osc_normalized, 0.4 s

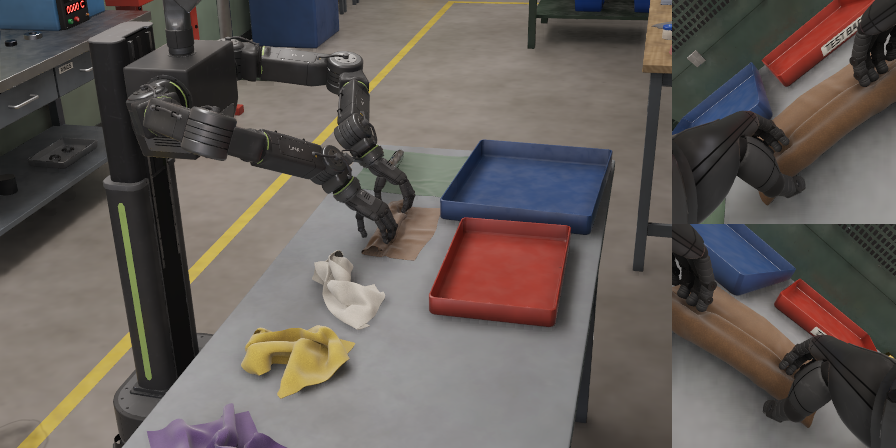R 574 -175 842, 2 12 -99, 100 0 2, 44, tips 12 11 104, 18 67 105, 4 68 105, -11 68 102, -23 70 92. L 573 -29 842, 2 -12 -99, -100 0 -2, 44, tips 13 -11 105, 18 -67 105, 3 -67 105, -11 -68 102, -23 -69 92. Base. Camera 1103 -1980 1757, -30 86 -43, 95 30 -5

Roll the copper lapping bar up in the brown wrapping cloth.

[-0.002, 0.000, -0.015, 0.000, 0.000, 0.000, -0.08, 0.000, 0.000, 0.000, 0.000, 0.000, 0.000, 0.000, 0.000, 0.000, 0.000, 0.000, 0.000, 0.000, 0.000, 0.000, 0.001, 0.001, -0.015, 0.000, 0.000, 0.000, -0.09, 0.000, 0.000, 0.000, 0.000, 0.000, 0.000, 0.000, 0.000, 0.000, 0.000, 0.000, 0.000, 0.000, 0.000, 0.000, 0.000, 0.000, 0.000]
